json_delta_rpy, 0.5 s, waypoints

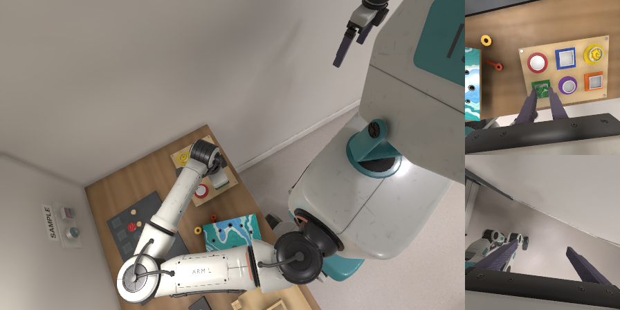R 308 -404 223, 0 0 -100, 0 -100 0, 128. L 368 196 41, 3 -4 -100, 96 -27 4, 29. Base. Camera 122 301 835, 32 -24 -92, -71 -70 -6

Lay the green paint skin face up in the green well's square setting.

{"right": {"position": {"x": -0.1, "y": 0.0, "z": 0.0}}, "left": {"position": {"x": -0.7, "y": 1.7, "z": -7.2}, "rotation": {"roll": 1.8, "pitch": 1.1, "yaw": -0.2}, "grip": 0.19}}
